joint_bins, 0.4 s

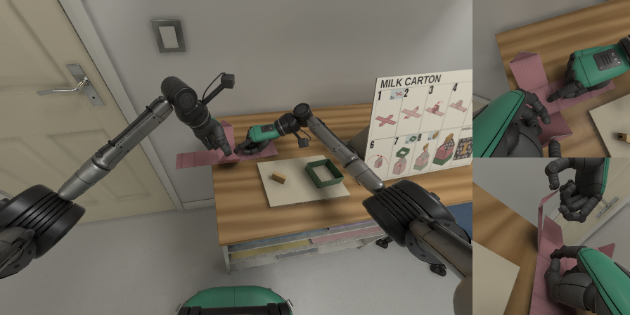R joints 55 23 -40 61 95 -76 -77, 568 -68 -11, 1 30 -95, -1 95 30, 0, tips 32 78 94, 29 110 121, 5 40 64, -10 38 59, -22 37 55. L joints 57 27 -47 102 57 -91 74, 487 4 82, -38 -48 -79, -88 -8 48, 14, tips 17 -26 107, 18 -67 108, 6 -44 74, -10 -40 64, -22 -39 57. Torso joints 240. Base. Head -2 41. Camera 138 -3 450, 67 -2 -74, -3 -100 0

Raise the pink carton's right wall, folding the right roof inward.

128 128 128 128 128 128 128 0 128 128 128 128 128 128 128 128 128 128 128 128 128 128 128 132 129 131 126 132 125 125 38 128 128 128 128 128 128 128 128 128 128 128 130 129 128 129 128 128 128 128 128 128
